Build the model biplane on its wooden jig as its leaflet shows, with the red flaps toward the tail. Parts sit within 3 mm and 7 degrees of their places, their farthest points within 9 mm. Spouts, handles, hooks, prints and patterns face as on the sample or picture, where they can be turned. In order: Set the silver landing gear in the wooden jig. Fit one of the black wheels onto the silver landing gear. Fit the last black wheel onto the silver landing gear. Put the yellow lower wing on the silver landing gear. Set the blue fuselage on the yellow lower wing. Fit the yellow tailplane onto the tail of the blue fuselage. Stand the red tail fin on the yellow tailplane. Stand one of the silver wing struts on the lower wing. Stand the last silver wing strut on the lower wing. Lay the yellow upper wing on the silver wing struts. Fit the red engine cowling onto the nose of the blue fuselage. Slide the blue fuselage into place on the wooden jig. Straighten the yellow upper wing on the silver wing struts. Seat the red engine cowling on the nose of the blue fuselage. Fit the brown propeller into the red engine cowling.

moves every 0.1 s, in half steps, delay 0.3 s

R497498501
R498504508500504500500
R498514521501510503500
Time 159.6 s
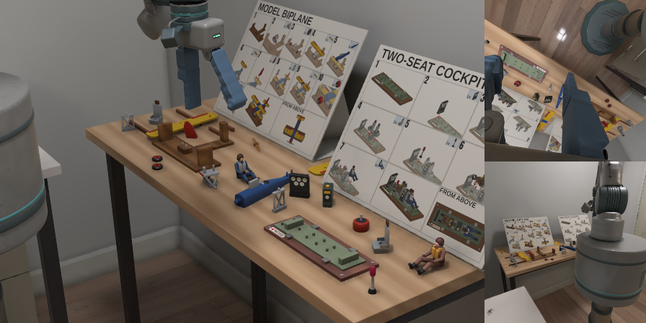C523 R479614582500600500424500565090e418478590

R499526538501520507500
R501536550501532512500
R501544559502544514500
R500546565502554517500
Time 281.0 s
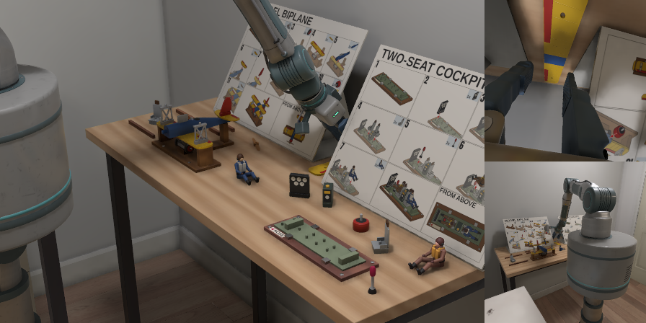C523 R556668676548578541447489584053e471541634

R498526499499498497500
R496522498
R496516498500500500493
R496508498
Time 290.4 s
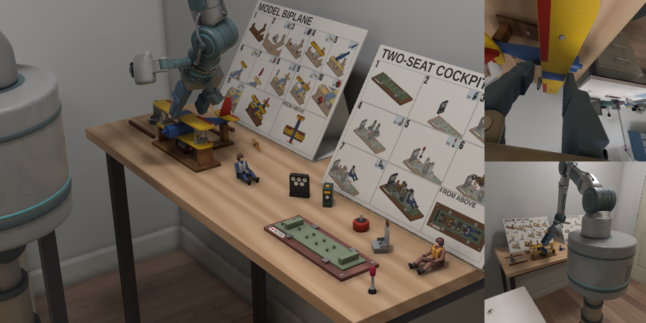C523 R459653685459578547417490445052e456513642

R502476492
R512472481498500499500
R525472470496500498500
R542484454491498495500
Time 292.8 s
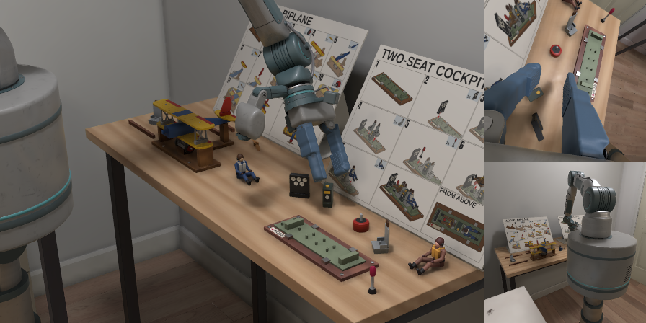C523 R539660600524579444418486445042e469530626

R520524470496498495500
R507516486
hold
hold
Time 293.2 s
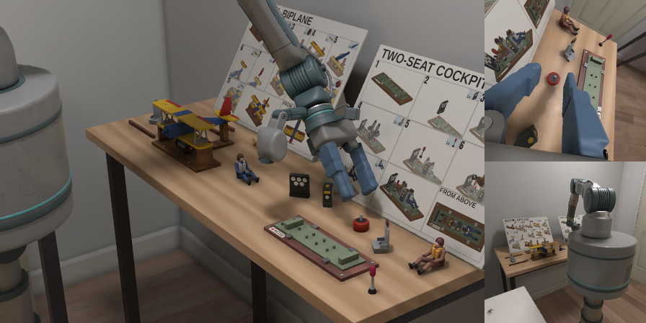C523 R550664589531571437418486444042e473541621

hold
R498500499
R498506495
R500518491
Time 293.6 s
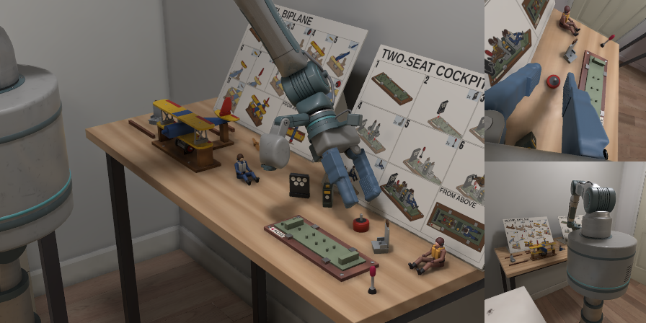C523 R550666588531571437418487445042e474544621

R502528488
R502528488
R501524489498498499500
R502518492
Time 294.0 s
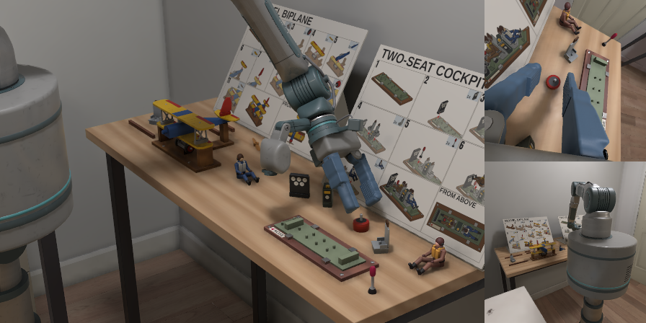C523 R551669586531571437418486445042e475546620

R499516493500500500500
R499510493
R500506496
hold
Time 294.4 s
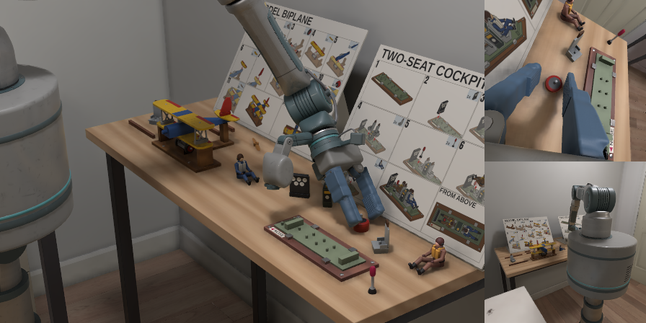C523 R552675584531571436418486444042e476552619

R499500502
hold
R497500501500500500485
hold
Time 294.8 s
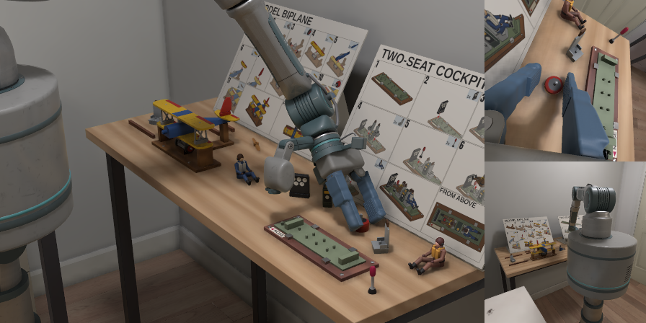C523 R552676584531571437418486444041e476554618

hold
hold
hold
hold
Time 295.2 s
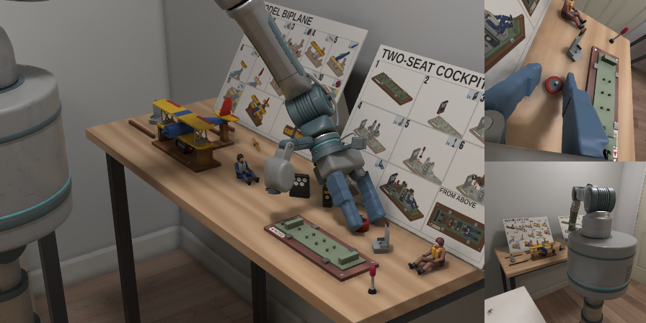C523 R552676584531571437418487444037e476554618

R498498499500500500494
hold
hold
R498494499
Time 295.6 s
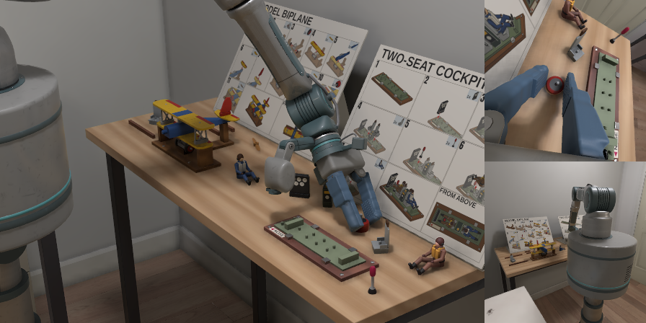C523 R552676584531571437418486444030e476555618

R498488499
R496480498
R495472502
R490458506
R482448513501502498500
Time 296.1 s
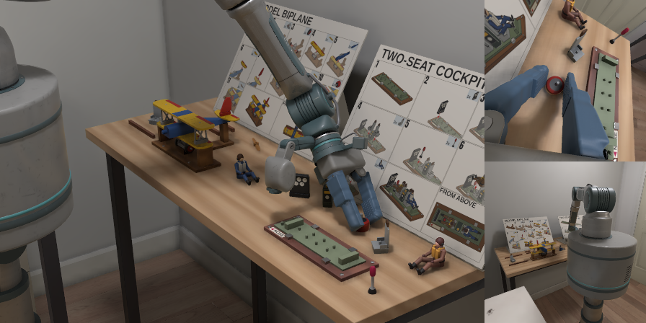C523 R553676584531571437418486444030e476554618

R461446527501506494500
R442446542501510489500
R428444557504514484500
R418446563507518479500
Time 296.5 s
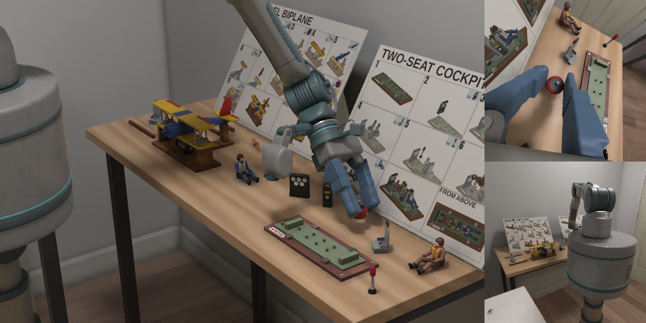C523 R551668585531571437418487444030e475546619

R410452568508522472500
R407458571509524466500
R406466573510522463500
R408472574514522460500
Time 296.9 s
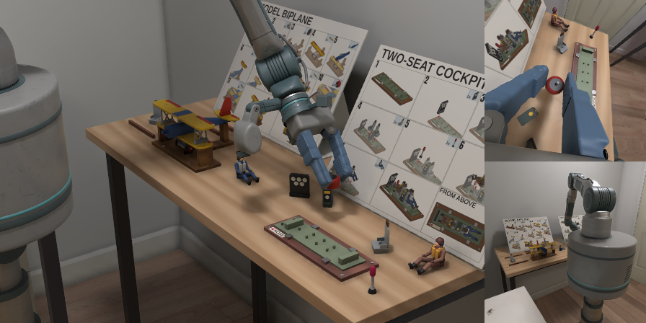C523 R537657596534569436412499452030e469531627

R409480572519520458500
R411484571522518457500
R414488570525514457500
R416492571527512457500
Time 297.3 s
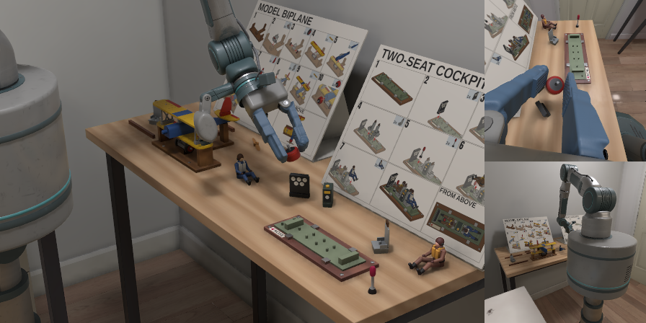C523 R518650612542564436410527467030e460521641

R414498570530508459500
R414500570534506461500
R413504572539504464500
R414508575543502466500
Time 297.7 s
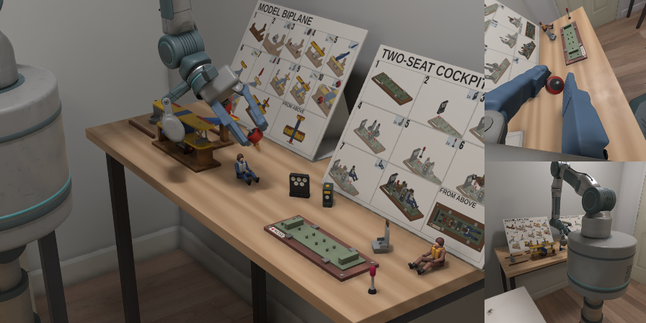C523 R500648627556559441421559484030e450517656

R411514576547498470500
R409518579549494476500
R408526578548492482500
R409532579548492486500
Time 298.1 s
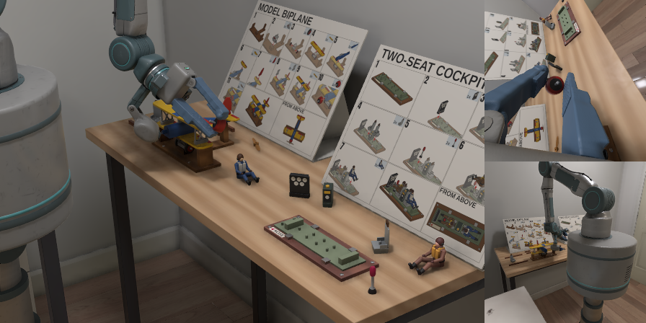C523 R482649643570555455440580506030e437519673

R413540576545490492500
R417544572540488496500
R430544565532488499500
R446542556525490499500
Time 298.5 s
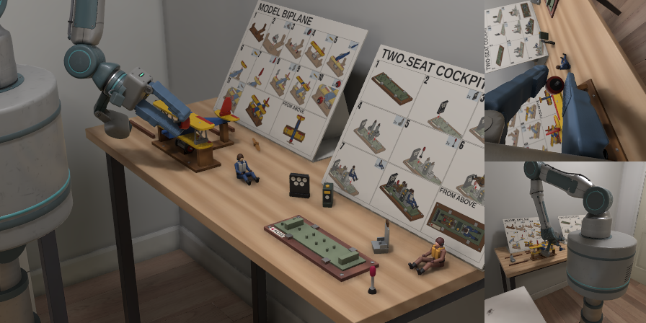C523 R463654660581555479452582532030e419527690

R471536543518494500500
R492528532513498500500
R502516517
hold
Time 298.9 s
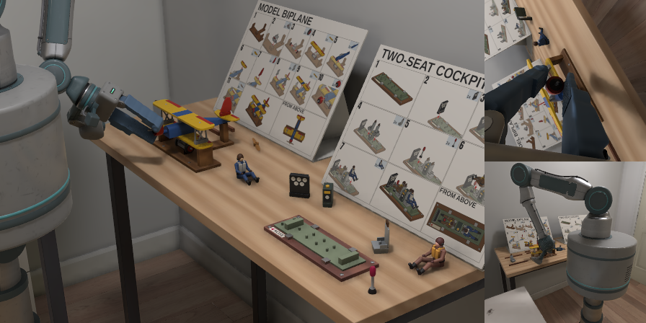C523 R447664674583556499451573547030e401538701

hold
R499496497
hold
hold
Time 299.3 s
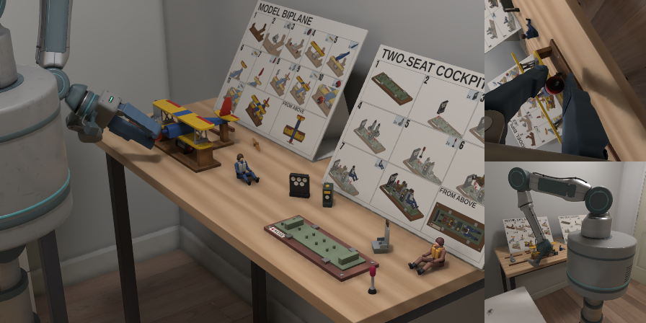C523 R446668679583556503451570551030e399542703

R502498496
R503498495
hold
hold
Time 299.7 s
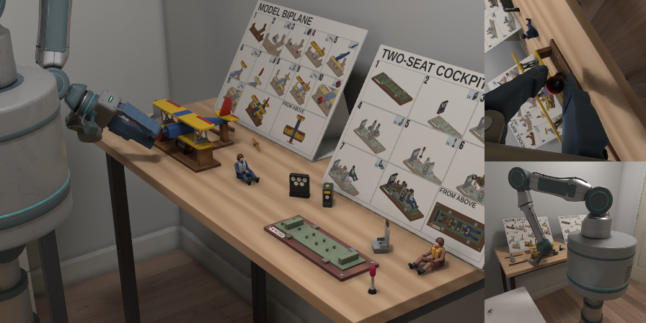C523 R446668679583556503451570551030e399542703

hold
R502500501502498501500
R505500503
R508500502
R506498501
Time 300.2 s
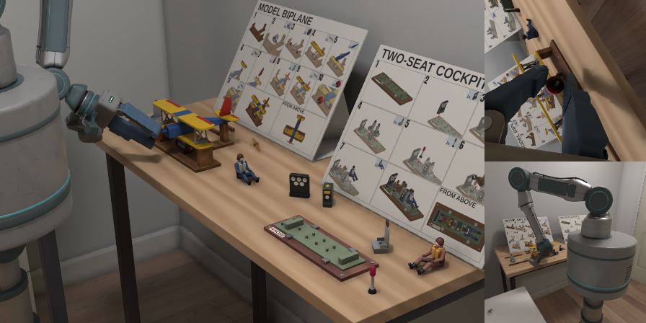C523 R447668679583556503450570551030e399542703

R504498500
R506498501
R508498502
R511498506500498500500
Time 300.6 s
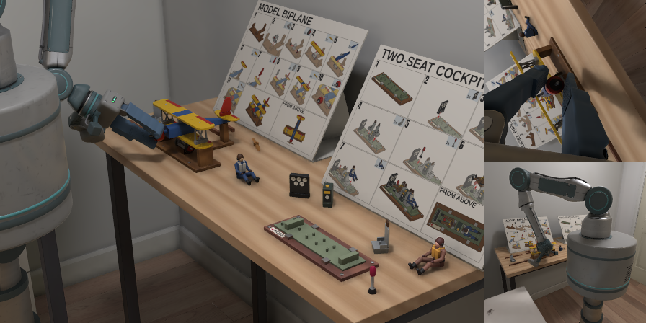C523 R448668680583556504450570551030e401542702

R512500506
R513502509
R513504509
R513504509
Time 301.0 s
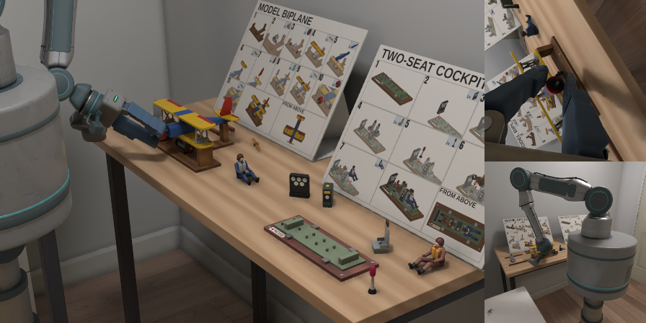C523 R449668680583556504450570551030e402541702

hold
hold
hold
R509504505
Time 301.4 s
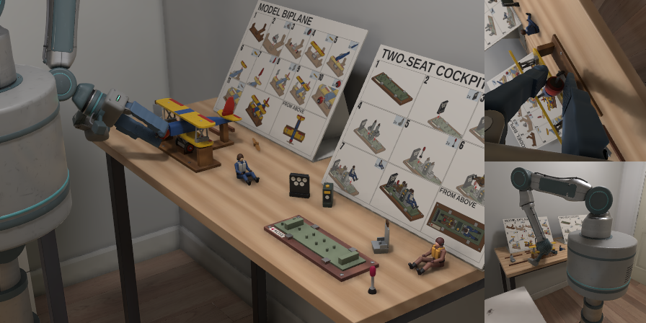C523 R450668681583555504451570551030e403541702

R512506506
R513506509
R515506510
R513508509
hold
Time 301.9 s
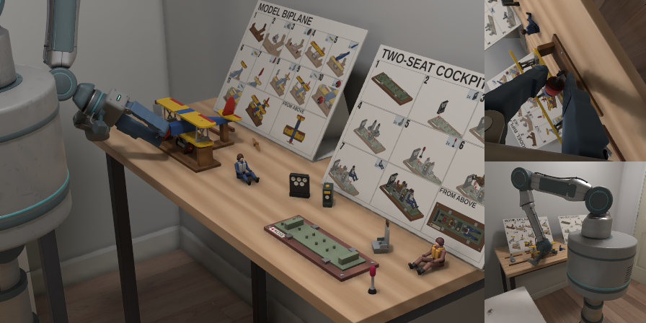C523 R451667681583555504451571551030e404541701

hold
hold
hold
hold
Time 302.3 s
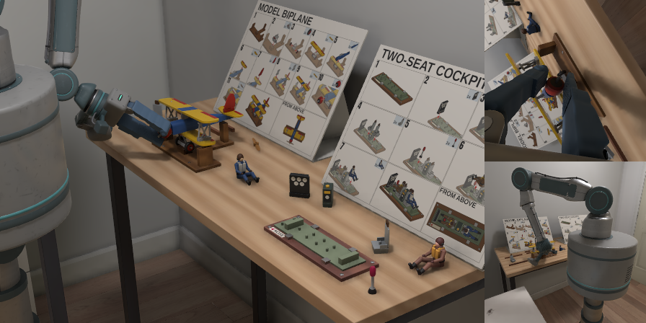C523 R452667681584554504452571551030e405541701

R502502501
R498498499498498504511
R499498497
hold
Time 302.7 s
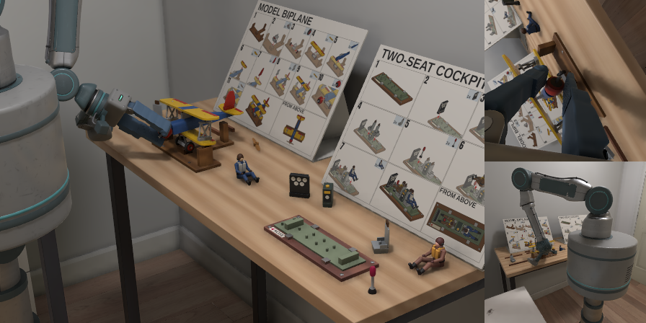C523 R452667682584555504451571551030e405541701

hold
hold
hold
hold
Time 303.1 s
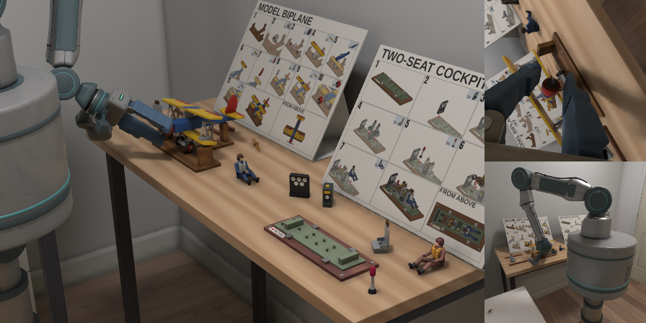C523 R452668682583556504450571550041e405541701

R500498500505492496500
R502498501506486492500
R504498500508482488500
R506496501509480487500
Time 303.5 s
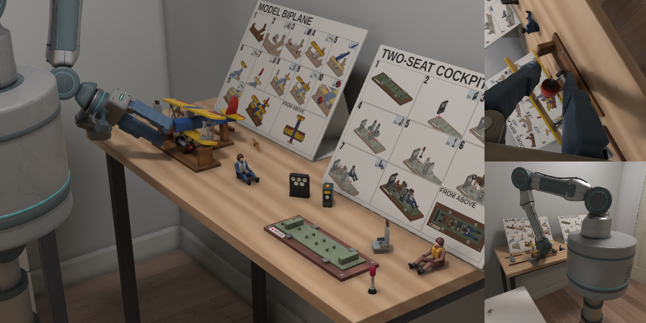C523 R452667682583556504450570550041e405540701

R504498500510478489500
R504496502509480491500
R502496501506486492500
R500498500504490493500
